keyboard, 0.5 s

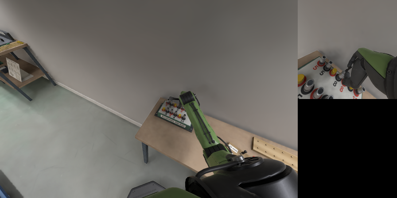R 227 636 525, 3 99 12, 35 -12 93, 8, tips 17 30 106, 18 62 108, 7 44 68, -10 41 61. Base. Head -17 49. Camera 755, 0 75 66, 100 0 0

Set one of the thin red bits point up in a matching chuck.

> r14 s1 e1 thumb 1 1 0 middle 0 0 4 ring 0 -1 2
